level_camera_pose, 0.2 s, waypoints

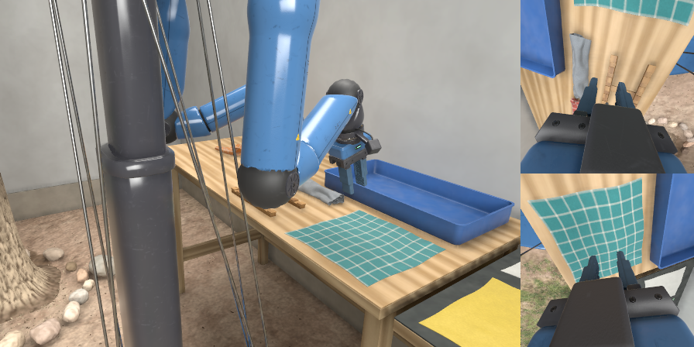R 235 322 869, 23 96 16, 80 -28 52, 35. L 102 317 1069, 24 96 16, -80 29 -52, 35. Base. Camera 478, 0 32 95, 100 -1 0
R559580467523596516580472552035 L526579517524596516420529448035 B500500500

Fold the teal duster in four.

B498463501
